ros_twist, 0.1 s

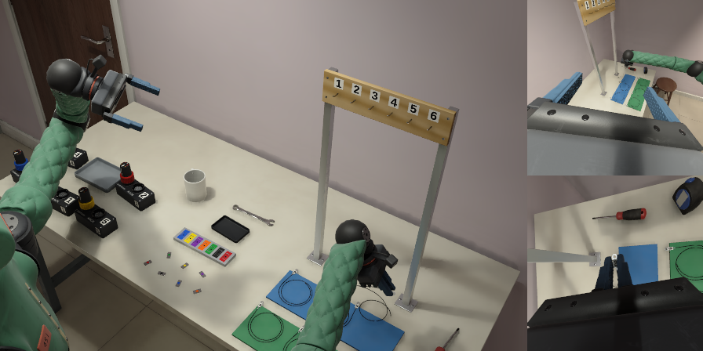R 1027 -59 186, 48 -27 -83, -67 -73 -15, 9. L 482 313 634, 85 -40 -34, -50 -82 -28, 110. Camera 427 -925 1402, 21 74 -63, 96 -28 0

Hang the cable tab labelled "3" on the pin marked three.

right_twist: {linear: {x: -0.002, y: 0.016, z: 0.185}, angular: {x: 0.07, y: -0.36, z: 0.63}}
right_gripper: {position: 0.000}
left_twist: {linear: {x: 0.000, y: 0.000, z: 0.000}, angular: {x: 0.00, y: 0.00, z: 0.00}}
left_gripper: {position: 0.110}
